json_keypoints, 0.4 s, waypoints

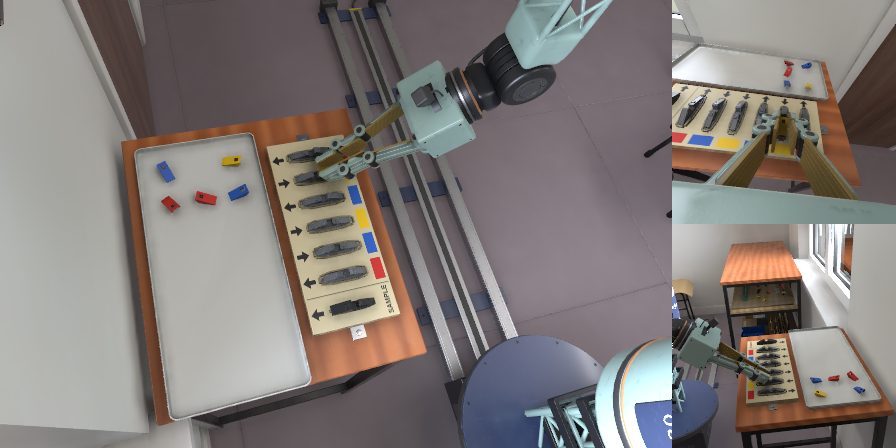R 522 -577 53, 79 -1 -61, -1 -100 0, 15. Base. Camera 729 -169 805, -22 -36 -91, -96 26 13
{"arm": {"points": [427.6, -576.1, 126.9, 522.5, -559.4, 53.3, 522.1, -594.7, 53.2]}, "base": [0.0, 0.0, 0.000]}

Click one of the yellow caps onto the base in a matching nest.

{"arm": {"points": [427.1, -575.8, 124.2, 521.9, -566.9, 50.5, 521.6, -586.9, 50.5]}, "base": [0.0, -0.2, 0.000]}
